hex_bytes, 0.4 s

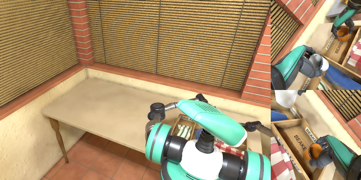R 744 1039 998, 0 100 1, 2 -1 100, 58, tips 15 11 124, 21 85 126, 4 84 126, -12 78 121, -28 81 109. L 541 942 1092, 1 100 -1, -83 0 -55, 57, tips 15 -11 124, 21 -83 125, 4 -84 125, -12 -78 121, -28 -79 109. Base. Camera 1915, -1 54 84, 100 1 0

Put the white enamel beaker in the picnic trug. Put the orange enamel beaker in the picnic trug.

80080080080080080033E7FF7348028038A88007FF8988028008BF80080B88E7F48008008008008008008F0800800800800800800800800800800800800800800800800800800
